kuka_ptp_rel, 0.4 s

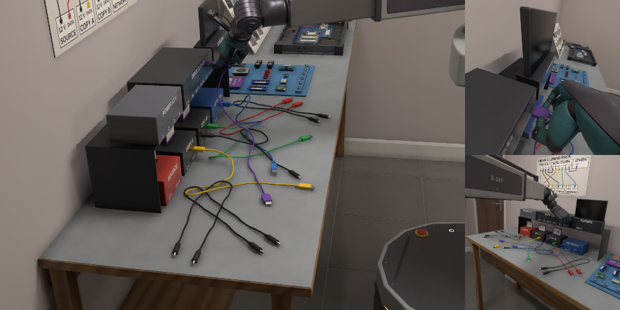R joints -32 87 205 -40 -78 127, 756 295 188, 46 18 -87, 20 -97 -10, 0, tips 17 32 105, 18 62 105, 7 33 70, -8 29 64, -17 31 56. Torso joints 697. Base. Camera 2 1821 777, 38 -80 -46, -91 -41 -4

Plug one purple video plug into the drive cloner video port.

PTP_REL {A1 0.14, A2 -0.08, A3 5.4, A4 0.04, A5 0.48, A6 0.31}
